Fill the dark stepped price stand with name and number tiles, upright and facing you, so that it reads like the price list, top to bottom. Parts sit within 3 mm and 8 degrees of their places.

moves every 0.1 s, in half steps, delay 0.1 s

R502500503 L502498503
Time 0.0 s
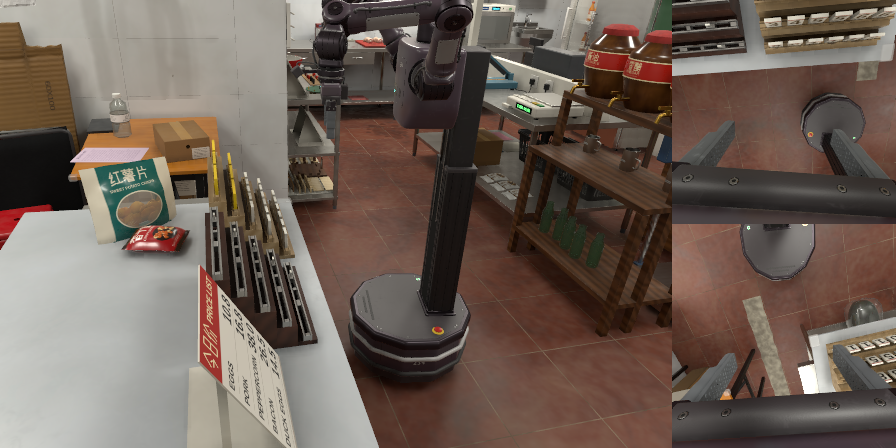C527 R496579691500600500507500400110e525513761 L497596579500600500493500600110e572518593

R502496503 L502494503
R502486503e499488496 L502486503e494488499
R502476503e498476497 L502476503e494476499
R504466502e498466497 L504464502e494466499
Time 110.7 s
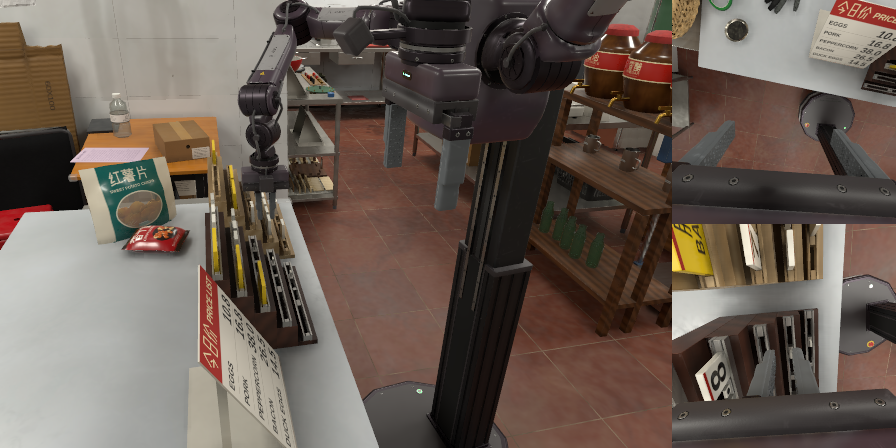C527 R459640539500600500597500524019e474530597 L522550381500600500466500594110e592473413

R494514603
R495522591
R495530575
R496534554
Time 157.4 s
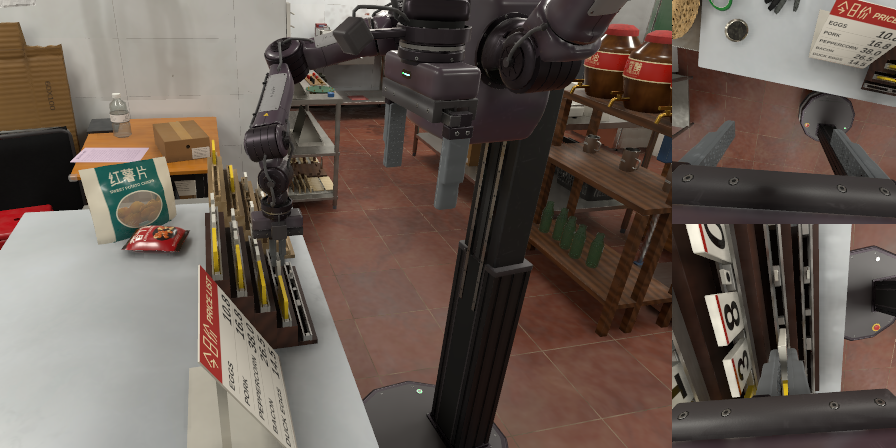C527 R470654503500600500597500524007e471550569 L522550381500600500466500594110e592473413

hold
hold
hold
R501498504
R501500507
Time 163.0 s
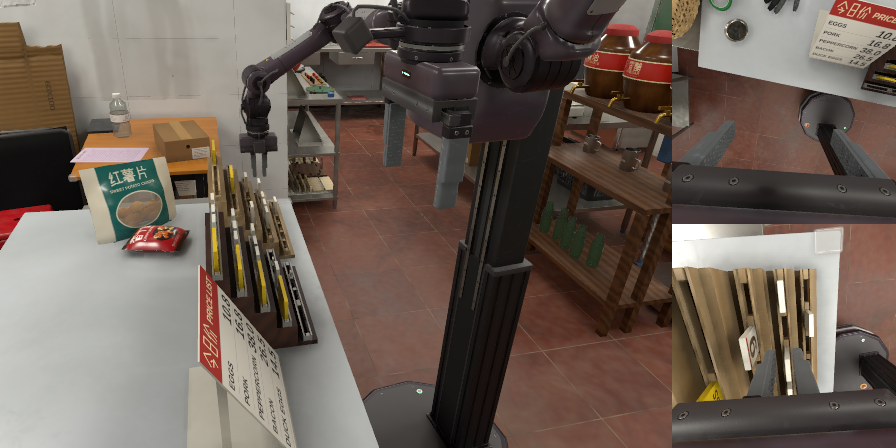C527 R443645620500600500597500524019e503533632 L522550381500600500466500594110e591473413

R491522550
R495524529
R498520514
R501514504
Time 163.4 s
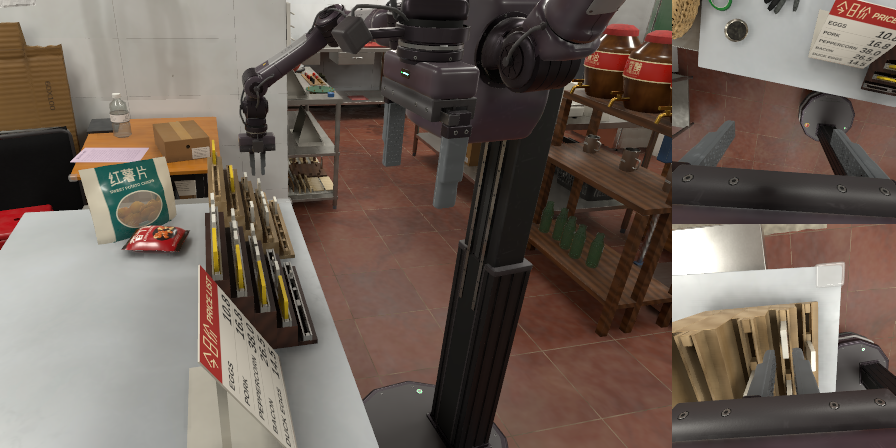C527 R440650632500600500597500524019e500535630 L522550381500600500466500594110e591473413

R503506500
hold
hold
hold
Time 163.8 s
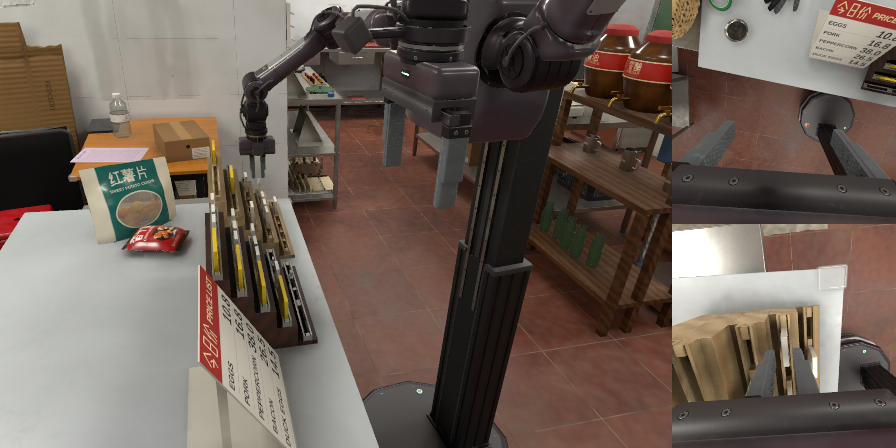C527 R440652633500600500597500524019e499536629 L522550381500600500466500594110e592473413

hold
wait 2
R503498495
hold
hold
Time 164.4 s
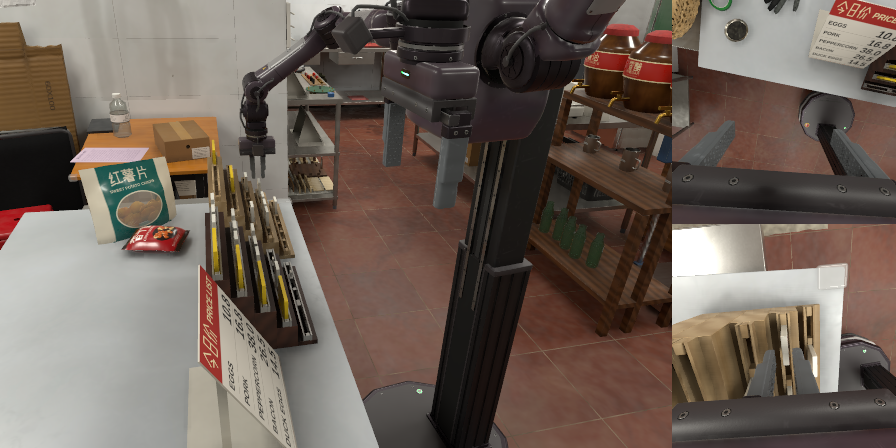C527 R440652632500600500597500524019e499536629 L522550381500600500466500594110e591473413

R503498500
R504506502
R504516502
R503524500
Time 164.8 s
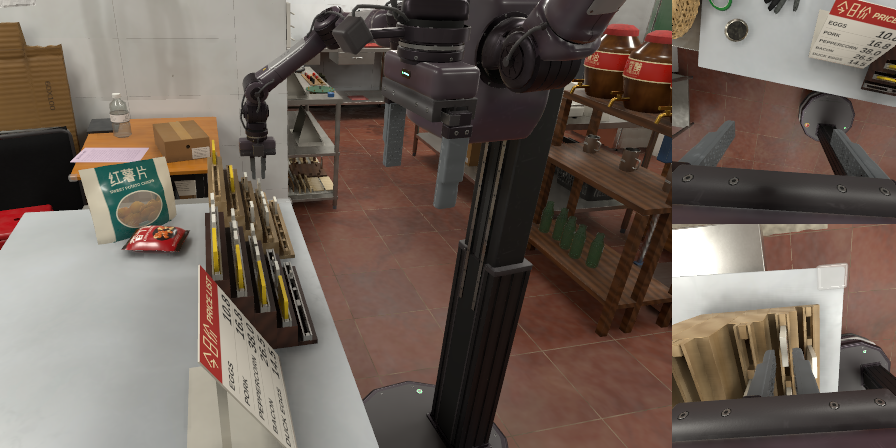C527 R440653633500600500597500524019e499536629 L522550381500600500466500594110e591473413

R503528500
R503522500
R503516498
hold
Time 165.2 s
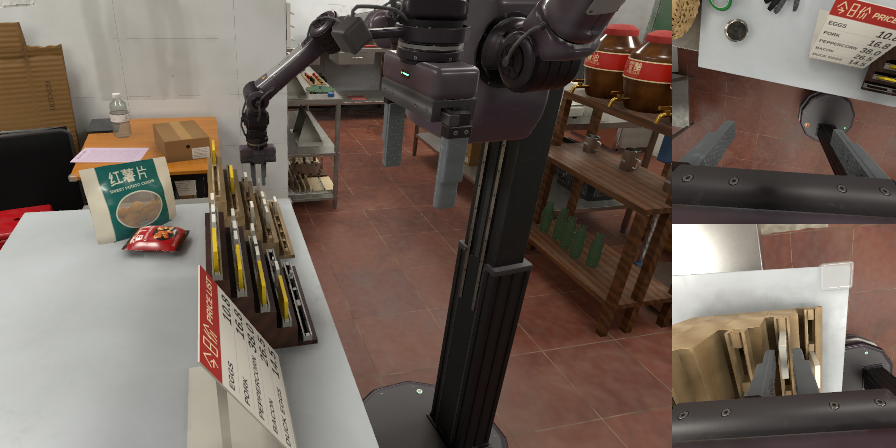C527 R440659633500600500597500524019e497539627 L522550381500600500466500594110e591473413

hold
hold
R503498500500500500481
hold
hold
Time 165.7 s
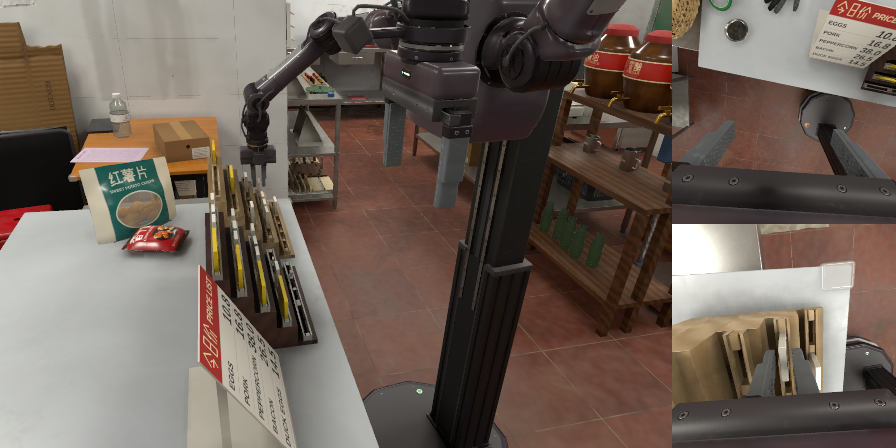C527 R440660633500600500597500524019e496539626 L522550381500600500466500594110e592473413

hold
hold
hold
hold
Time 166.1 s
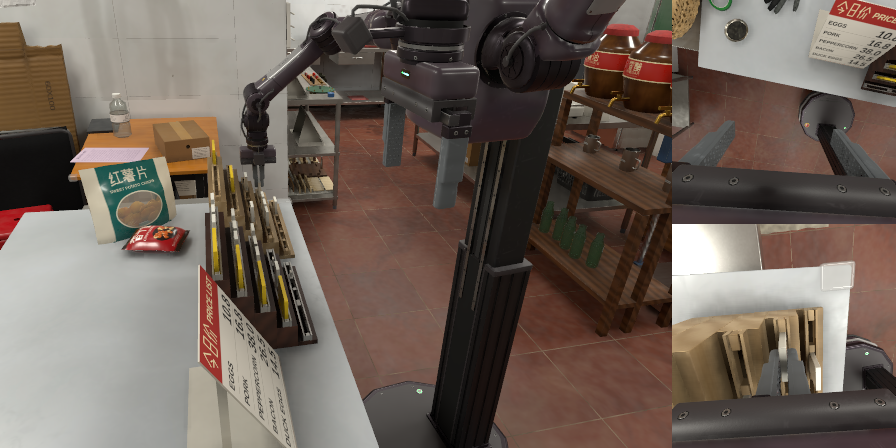C527 R440660633500600500597500524007e496539626 L522550381500600500466500594110e591473413

hold
R502492499
R502482499
R503466498
R505452496
R506442485
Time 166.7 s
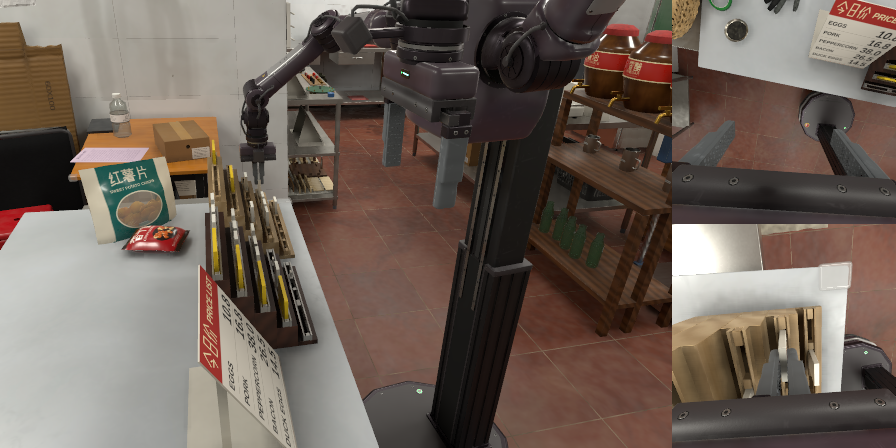C527 R440656633500600500597500524007e498538628 L522550381500600500466500594110e591473413

R510434467
R516440442
R522458417500500500500
R523476403
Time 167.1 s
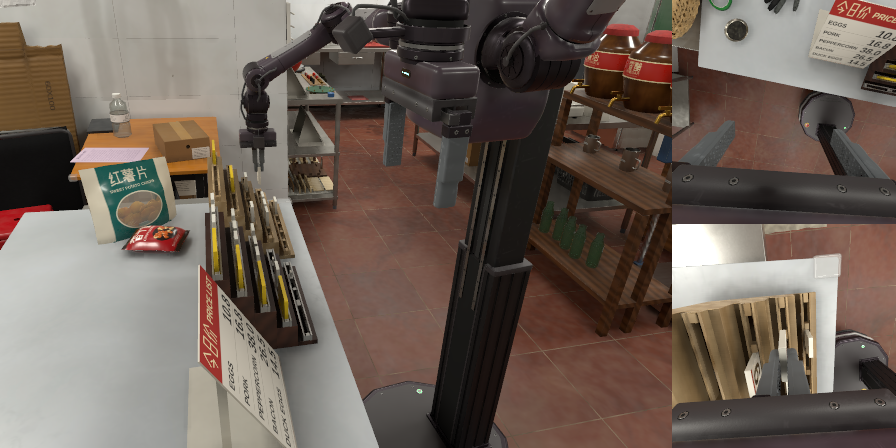C527 R442643626500600500597500524007e504533633 L522550381500600500466500594110e591473413

R524490398e487494493
R526498396e475496487
R524500395
R526500396
